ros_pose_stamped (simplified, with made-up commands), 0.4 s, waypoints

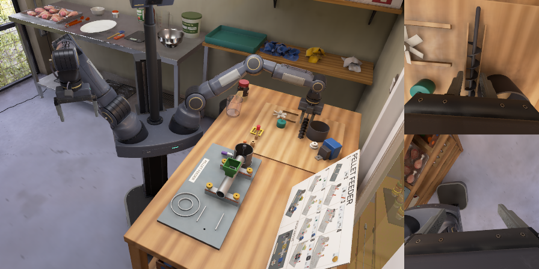R 298 -340 249, 0 0 -100, 0 -100 0, 110. L 330 710 41, 0 0 -100, 69 72 0, 34. Base. Camera 1303 -235 910, -73 29 -62, 33 94 5
right_pose: {position: {x: 0.2980, y: -0.3401, z: 0.2490}, orientation: {x: 1.000, y: 0.000, z: -0.001, w: 0.000}}
right_gripper: {position: 0.1100}
left_pose: {position: {x: 0.3304, y: 0.7099, z: 0.0407}, orientation: {x: 0.375, y: 0.927, z: -0.001, w: 0.001}}
left_gripper: {position: 0.0345}
base: {forward: 0.0000, left: 0.0000, turn_left: 0.000}

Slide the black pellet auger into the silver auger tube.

right_pose: {position: {x: 0.2980, y: -0.3401, z: 0.2490}, orientation: {x: 1.000, y: 0.000, z: 0.000, w: 0.000}}
left_pose: {position: {x: 0.3302, y: 0.7095, z: 0.0318}, orientation: {x: 0.375, y: 0.927, z: -0.001, w: 0.001}}
left_gripper: {position: 0.0005}
